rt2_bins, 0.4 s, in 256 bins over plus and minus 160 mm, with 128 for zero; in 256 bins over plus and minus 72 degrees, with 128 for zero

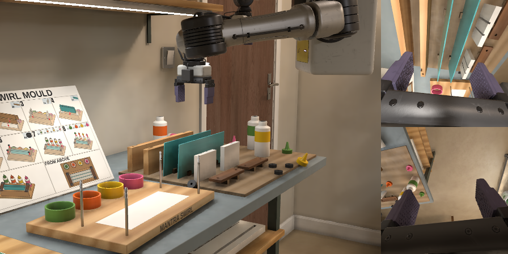R 250 -500 396, 0 0 -100, -49 -87 0, 94. L 423 47 220, 0 0 -100, -86 50 0, 94. Base. Camera 355 1607 388, 5 -99 -16, -100 -5 0

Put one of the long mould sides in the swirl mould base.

0 128 128 128 128 128 128 0 128 128 128 128 128 128 0 132 135 125
